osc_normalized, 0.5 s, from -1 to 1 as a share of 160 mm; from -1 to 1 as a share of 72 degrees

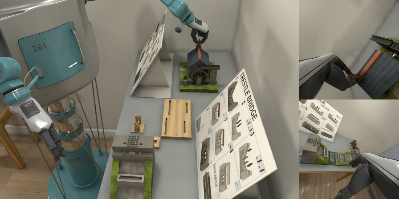R 405 -188 238, 0 0 -100, 100 0 0, 96, tips 15 -12 123, 21 106 124, 4 106 125. L 257 665 170, -19 25 -95, -74 -68 -3, 2, tips 15 -34 124, 16 -57 125, 6 -45 62. Base. Camera 955 -299 768, -58 51 -63, 69 73 -4

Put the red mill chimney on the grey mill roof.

[0.000, 0.000, 0.000, 0.000, 0.000, 0.000, -1.00, 0.000, 0.000, 0.000, 0.000, 0.000, 0.000, 0.000, 0.000, 0.000, -0.001, -0.001, -0.039, 0.000, 0.000, 0.000, 1.00, 0.001, 0.023, 0.009, -0.004, -0.022, 0.010, 0.000, 0.000, 0.000, 0.000, 0.000, 0.000]
